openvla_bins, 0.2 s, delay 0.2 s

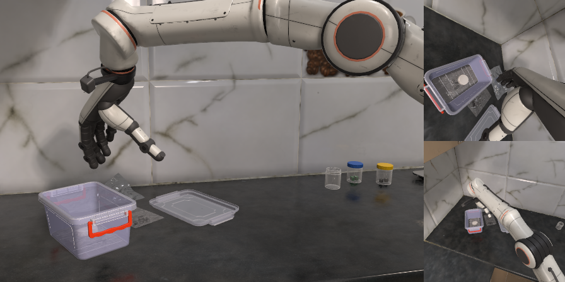R -186 42 928, 36 85 38, -81 8 58, 136, tips 21 -33 165, 30 162 169, 6 162 170, -18 162 166, -39 155 141. Camera 395, 0 -98 -22

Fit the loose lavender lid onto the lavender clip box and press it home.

146 130 140 112 93 114 255 128 131 130 128 128 128 128 128 128 128 128 128 128 128 128
